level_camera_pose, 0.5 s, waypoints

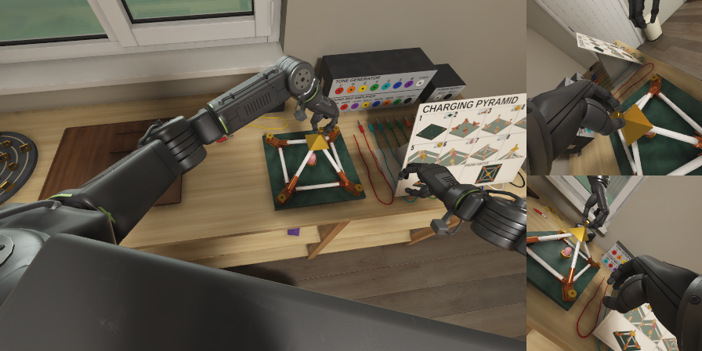R 354 502 265, -8 94 33, -20 -34 92, 20, tips 12 23 104, 20 56 105, 6 55 105, -8 34 56, -18 33 50. L 163 498 435, 0 100 0, -99 0 -11, 9, tips 13 -27 104, 21 -47 105, 5 -50 105, -8 -36 47, -18 -35 43. Base. Head 12 60. Camera 695, 0 87 50, 100 0 0
R589625316492594533480466592020t500500500i500500500m500500500r500500500l500500500 L541624359500600500401500489009t500500500i500500500m500500500r500500500l500500500 B500500500 E500500

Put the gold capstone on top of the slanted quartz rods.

Rt500499500i500501500 L541628359500600500401500489000t502484495i497509496m500508496l501501501
